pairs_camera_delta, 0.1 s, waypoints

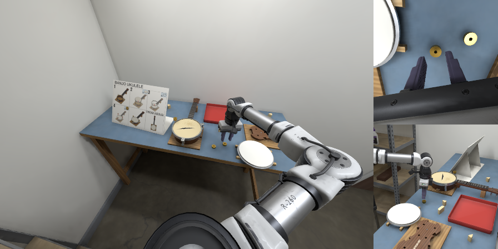R 229 82 721, 0 78 62, -99 7 -9, 34. Base. Camera 598, 0 -75 -66

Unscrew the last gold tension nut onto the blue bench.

position x=-19 y=-44 z=-25 rotation rx=-2.5 ry=+14.9 rz=+13.1 grip=+6 | base forward=+0 left=+0 turn_left=+0.0
